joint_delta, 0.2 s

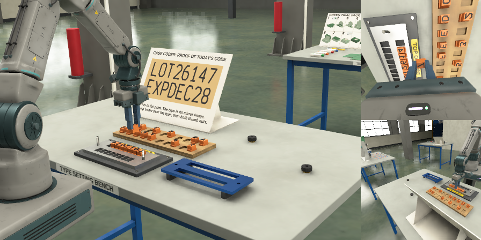R joints -13 29 -15 110 10 42 94, 536 7 89, 1 -1 -100, 98 -20 1, 21. Torso joints 540. Base. Camera -609 -857 535, 82 49 -29, 50 -86 -5

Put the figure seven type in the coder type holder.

R446470499555496476550479 B500500500
